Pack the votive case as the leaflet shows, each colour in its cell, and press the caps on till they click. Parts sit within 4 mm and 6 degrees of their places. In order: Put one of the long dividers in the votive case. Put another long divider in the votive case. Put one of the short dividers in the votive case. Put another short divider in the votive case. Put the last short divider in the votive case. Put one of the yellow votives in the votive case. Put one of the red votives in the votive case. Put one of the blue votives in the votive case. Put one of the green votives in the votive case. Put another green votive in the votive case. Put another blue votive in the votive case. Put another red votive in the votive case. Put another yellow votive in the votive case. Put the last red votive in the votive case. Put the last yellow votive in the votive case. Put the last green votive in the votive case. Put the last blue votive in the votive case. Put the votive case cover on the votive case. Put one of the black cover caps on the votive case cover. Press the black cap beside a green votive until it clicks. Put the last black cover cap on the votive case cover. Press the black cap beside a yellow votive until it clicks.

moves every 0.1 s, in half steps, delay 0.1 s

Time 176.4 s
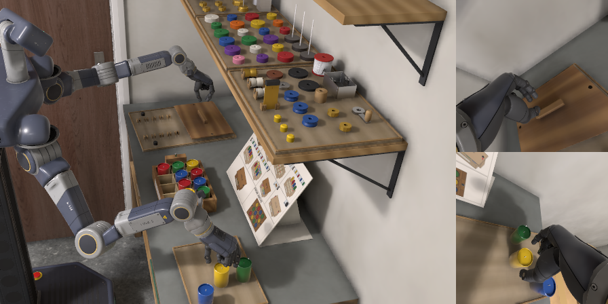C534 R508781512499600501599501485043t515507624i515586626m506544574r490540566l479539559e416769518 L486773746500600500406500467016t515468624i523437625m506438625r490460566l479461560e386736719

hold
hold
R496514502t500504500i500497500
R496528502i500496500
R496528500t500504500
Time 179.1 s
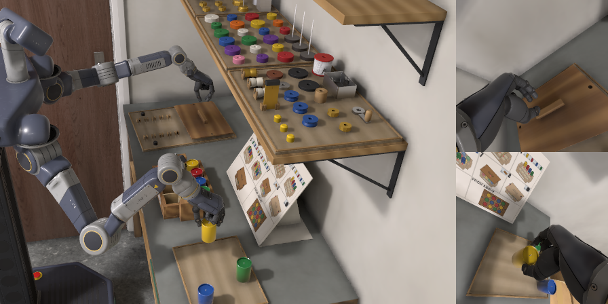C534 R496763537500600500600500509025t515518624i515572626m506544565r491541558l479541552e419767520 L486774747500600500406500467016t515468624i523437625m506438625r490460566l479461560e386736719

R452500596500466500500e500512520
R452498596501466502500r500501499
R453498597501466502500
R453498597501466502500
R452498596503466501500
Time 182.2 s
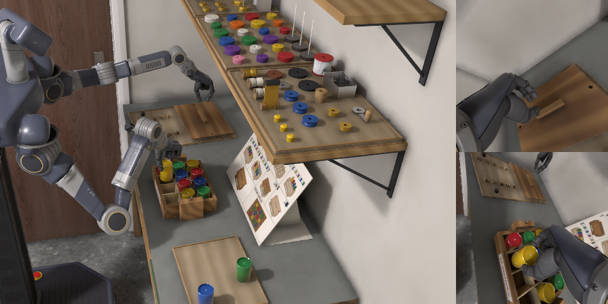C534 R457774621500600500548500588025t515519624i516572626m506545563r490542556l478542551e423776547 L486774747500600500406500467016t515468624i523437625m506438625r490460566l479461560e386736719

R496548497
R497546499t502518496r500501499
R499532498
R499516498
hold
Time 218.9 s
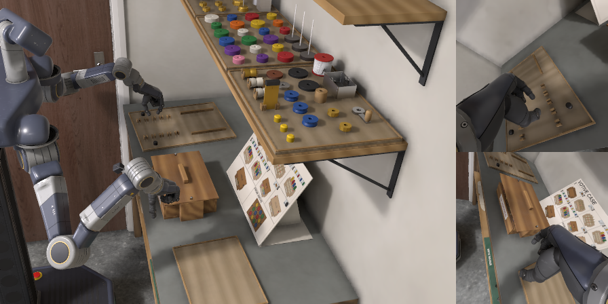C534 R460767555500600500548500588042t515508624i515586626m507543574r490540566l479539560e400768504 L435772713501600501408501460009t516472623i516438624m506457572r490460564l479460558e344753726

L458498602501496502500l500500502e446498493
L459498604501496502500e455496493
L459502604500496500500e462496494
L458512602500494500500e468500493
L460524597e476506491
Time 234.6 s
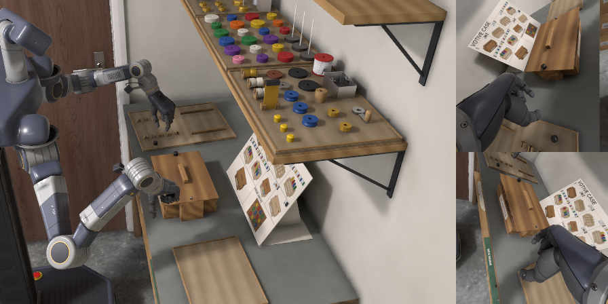C534 R460767555500600500548500588042t515508624i515586626m507543574r490540566l479539560e400767504 L446771682501600500419500559018t515476624i515430626m506456574r490460565l479461559e361750726

L465542565500516500500e456524496
L476560542e468530489
L488572521e476536483
L494578507e483538479
L496576502e489534481
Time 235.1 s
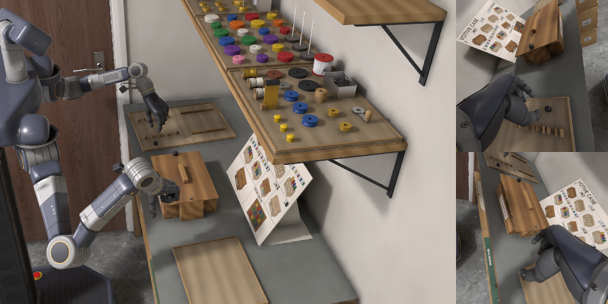C534 R460767555500600500548500588042t515508624i515586626m507543574r490540566l479539560e400767504 L439786697500600500427500568018t515476624i515430626m506456574r490460566l479461559e349759722

L497546499500502500500
L497514499
hold
hold
hold
L500512500t500496500i500506500
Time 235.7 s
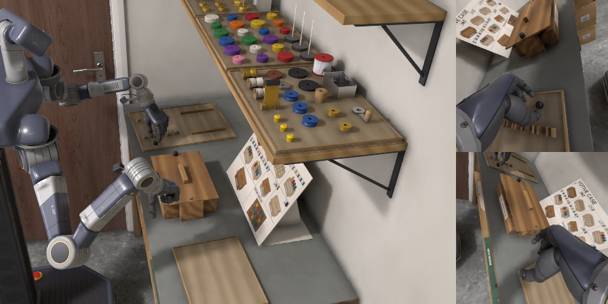C534 R460767555500600500548500588042t515508624i515586626m507543574r490540566l479539560e400768504 L438794697500600500427500569018t515476624i515430626m506456574r490460566l479461559e347762721

L501524502t500495500
L500524500t500495500i500507500
L500516500t500495500i500507500
L498508501t500496500i500507500
Lt500496500i501507500
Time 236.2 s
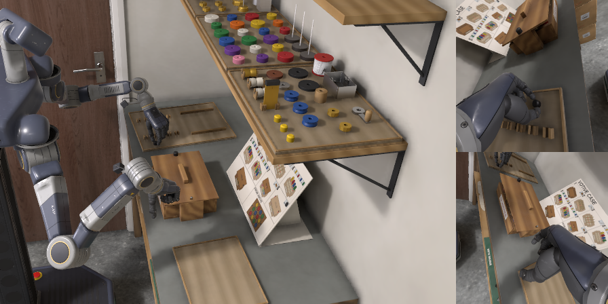C534 R460767555500600500548500588042t515508624i515586626m507543574r490540566l479539560e400768504 L439799697500600500427500569009t515471624i516437626m506456574r490460566l479461559e347764720

Lt500499500i501504499
Lt500494498i501507497m500500499l500500499
Lt501490497i501510496m500500497r500500497l500500497
Lt501487496i501511496
Lm500500497r500500497
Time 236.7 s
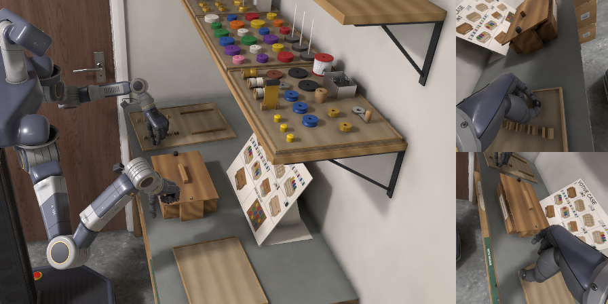C534 R460767555500600500548500588042t515508624i515586626m507543574r490540566l479539560e400768504 L439799697500600500427500569006t515470624i516442625m506456573r490460565l479461558e347764719

L499494498i502511496m500500497r500500497l501499498
L499466498m500500497l501499498
L499436498m500500497r500500497l501499498
L497422499m500500497r500500497l500500498e514460524
L499422498
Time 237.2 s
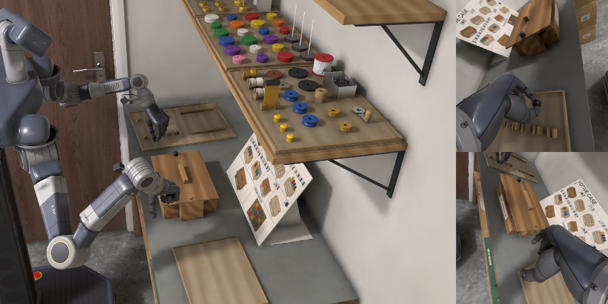C534 R460767555500600500548500588042t515508624i515586626m507543574r490540566l479539560e400768504 L439793697500600500427500569005t515469624i516442625m506456568r491460560l479460555e348762721

L503424488m500500497r499499498l500500498
L509430473
L518444449
L527458425m500499498r500499499l500499499e553470504
L532476409500502500500e561474498
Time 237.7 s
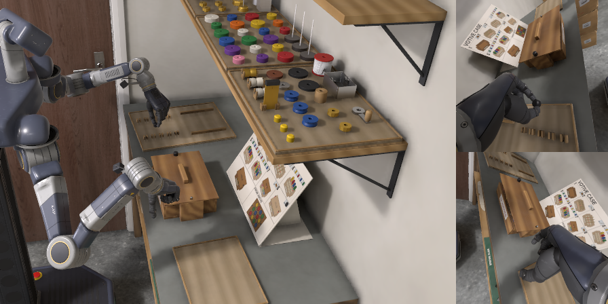C534 R460767555500600500548500588042t515508624i515586626m507543574r490540566l479539560e400768504 L441774691500600500427500569005t515469624i516442625m506456565r490459558l479459552e355752726

L535490401
L536496399500502500500m500500499r500499499
L536498399
L536500399499502498500e576484473
L536500399499502498500e574480469
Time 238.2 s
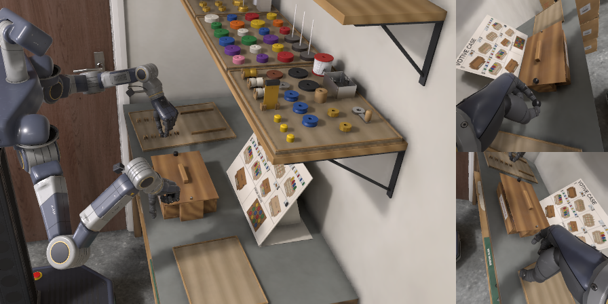C534 R460767555500600500548500588042t515508624i515586626m507543574r490540566l479539560e400767504 L451770665499600500429499570005t515469624i516442625m506455563r490458556l478458552e374748722

L537498401499502498500
L537498401499502498500
L534498400499502498500
L534498400499502498500e571480440
L537498401499502498500e566478438
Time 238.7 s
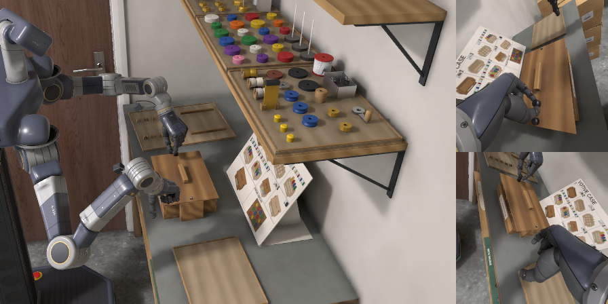C534 R460767555500600500548500588042t515508624i515586626m507543574r490540566l479539560e400767504 L462770637500600500430500572005t515469624i516442625m506455563r490458556l478458551e395743710

L537498401499502498500e562480431
L535500401500504500500
L535498401
L535498401499502498500
L537498401e539480410
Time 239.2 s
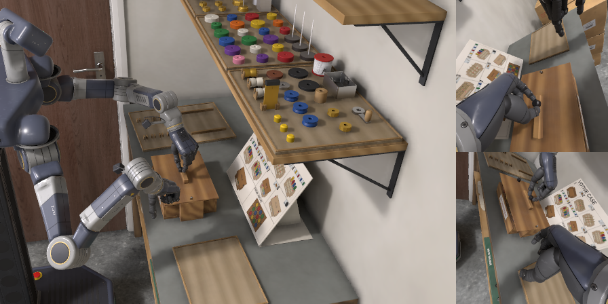C534 R460767555500600500548500588042t515508624i515586626m507543574r490540566l479539560e400768504 L473771610499600500432499573005t515469624i516442625m506455563r490458556l478458551e412738690

L535498401499502498500e534476404
L532498409e524482407
L519500447
L506500484
hold
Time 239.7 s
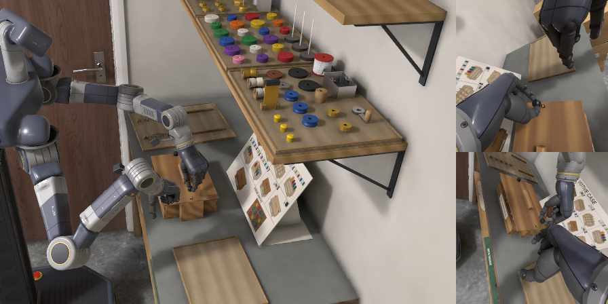C534 R460767554500600500548500588042t515508624i515586626m507543574r490540566l479539560e400768504 L482771586499600501433499574005t515469624i516442625m506455563r490458556l478458551e420733667

L496498506
L497500504499500498500
L498510501
L497520504
L498526505
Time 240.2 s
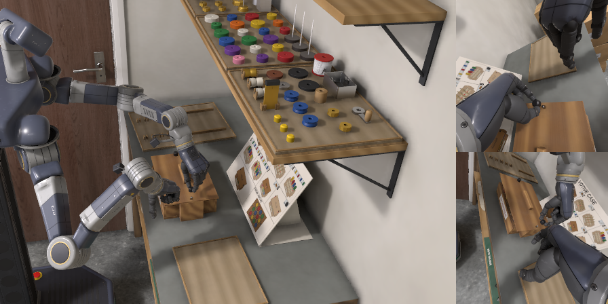C534 R460767555500600500548500588042t515508624i515586626m507543574r490540566l479539560e400768504 L482772586500600500433500574005t515469624i516442625m506455563r490458556l478458551e419734668

L499526507
L498518505
L497510504
L496506502
L498506501
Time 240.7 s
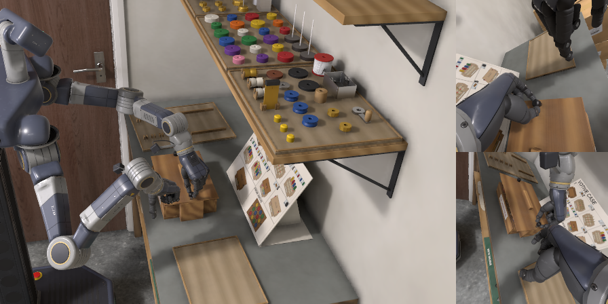C534 R460767555500600500548500588042t515508624i515586626m507543574r490540566l479539560e400768504 L482777587500600500433500574005t515469624i516442625m506455563r490458556l478458551e419737668

L498504501
L496504502t502488497r499499499l500500499
L496504502
L496504502
L496504502
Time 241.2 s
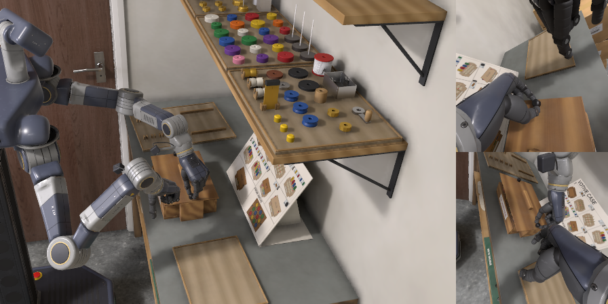C534 R460767555500600500548500588042t515508624i515586626m507543574r490540566l479539560e400768504 L482779587500600500433500574005t516468624i516441625m506455563r490457556l478458551e418738668

hold
hold
hold
Lt501494498i501506498
Lt500501500i500501500
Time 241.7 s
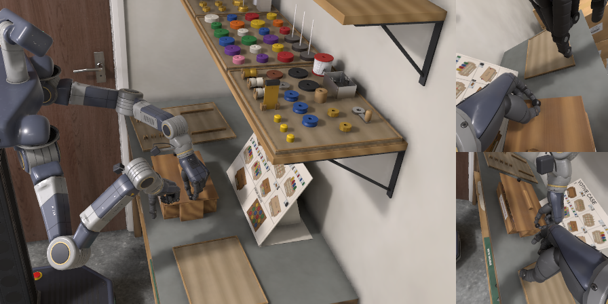C534 R460767555500600500548500588042t515508624i515586626m507543574r490540566l479539560e400768504 L482780587500600500433500574005t516468624i516441626m506455563r489457556l478458551e418738668

L496494502t500502500i500499500
L494490501t500503500i500498500
L494482501t500504500i499497499
L496480502t500505500i499493499m500500502r500501502l500501501
L499486503t500502500i500494500m500502506r500502506l501502505
